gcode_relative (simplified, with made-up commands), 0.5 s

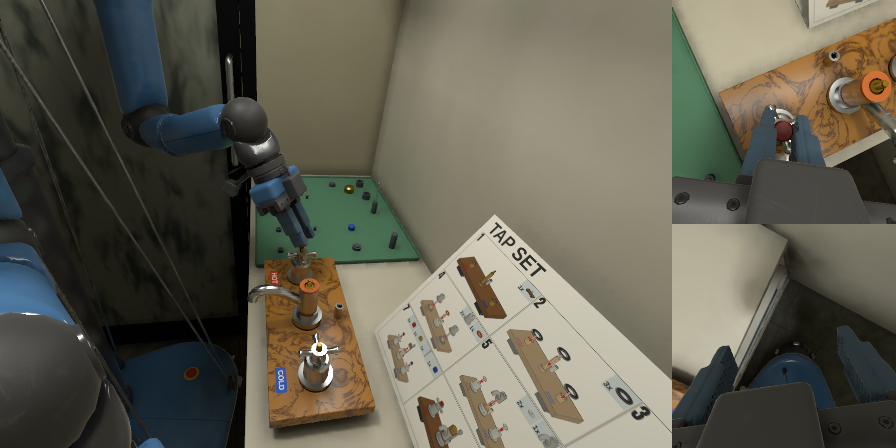R 344 -463 132, 18 -16 -97, -68 -73 0, 94. L 425 -7 142, 49 -21 -85, -41 -91 -1, 18. Base. Camera 433 -507 511, 8 83 -56, 99 -2 11

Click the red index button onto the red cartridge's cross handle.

T2 G91 G1 X-0.1 Y0.5 Z-21.3 A0.0 B0.0 C0.0 S8.0
